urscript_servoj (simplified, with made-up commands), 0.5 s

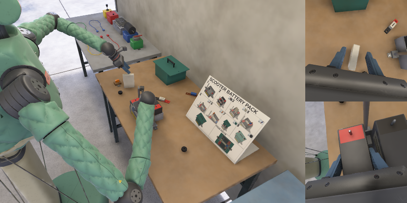R joints 30 41 -49 121 -110 72 -32, 591 -40 84, 0 61 -79, 100 1 0, 65. L joints 64 71 -85 131 -138 57 53, 654 288 154, 55 -19 -82, -33 -95 0, 52. Torso joints 809. Base. Camera 223 -990 1018, 33 68 -66, 90 -44 -1
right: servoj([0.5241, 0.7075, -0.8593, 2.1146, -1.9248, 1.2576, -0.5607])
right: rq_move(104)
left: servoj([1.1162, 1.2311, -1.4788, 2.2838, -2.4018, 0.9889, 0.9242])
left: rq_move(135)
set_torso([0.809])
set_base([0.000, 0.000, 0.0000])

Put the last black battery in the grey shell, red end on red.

right: servoj([0.5254, 0.7124, -0.8549, 2.1155, -1.9145, 1.2558, -0.5645])
right: rq_move(128)
left: servoj([1.1163, 1.2284, -1.4792, 2.2806, -2.4010, 0.9893, 0.9234])
set_base([0.000, 0.000, 0.0003])
